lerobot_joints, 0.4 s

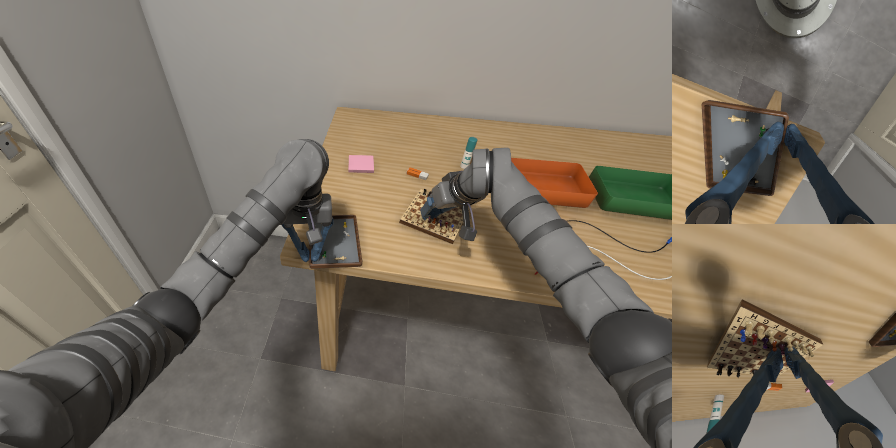R joints 56 12 -47 60 -158 79 162, 755 -75 38, 43 28 -86, -45 89 6, 4. L joints 40 15 -29 84 93 -149 105, 579 183 19, 0 0 -100, -27 96 0, 3. Camera 99 17 629, 68 15 -71, 21 -98 0
{"right_j1.pos": 55.5, "right_j2.pos": 12.4, "right_j3.pos": -46.7, "right_j4.pos": 60.1, "right_j5.pos": -157.7, "right_j6.pos": 79.1, "right_j7.pos": 162.3, "right_grip.pos": 3, "left_j1.pos": 40.5, "left_j2.pos": 14.6, "left_j3.pos": -28.9, "left_j4.pos": 83.9, "left_j5.pos": 92.8, "left_j6.pos": -149.4, "left_j7.pos": 105.3, "left_grip.pos": 3}

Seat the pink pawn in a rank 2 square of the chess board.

{"right_j1.pos": 55.4, "right_j2.pos": 12.3, "right_j3.pos": -46.7, "right_j4.pos": 59.9, "right_j5.pos": -157.7, "right_j6.pos": 78.9, "right_j7.pos": 162.3, "right_grip.pos": 7, "left_j1.pos": 40.5, "left_j2.pos": 14.8, "left_j3.pos": -29.0, "left_j4.pos": 84.0, "left_j5.pos": 92.9, "left_j6.pos": -149.3, "left_j7.pos": 105.4, "left_grip.pos": 15}
